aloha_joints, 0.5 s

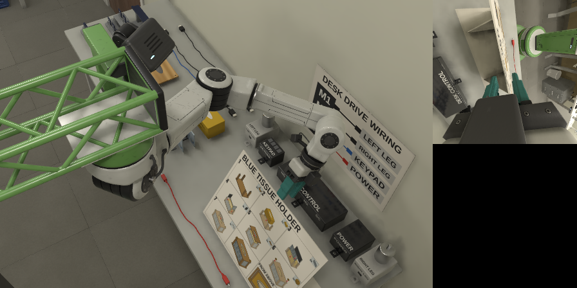R joints -36 78 97 84 -100 -100 41, 737 -81 291, -47 0 -88, -88 1 47, 32. Torso joints 601. Base. Camera 221 -558 1370, 31 53 -79, 86 -51 0
[-0.627, 1.365, 1.699, 1.461, -1.747, -1.744, 0.711, 0.34, 0.601, 0.000, 0.000, 0.000]

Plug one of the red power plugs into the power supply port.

[-0.644, 1.371, 1.694, 1.477, -1.750, -1.745, 0.684, 0.34, 0.601, 0.000, 0.000, 0.000]
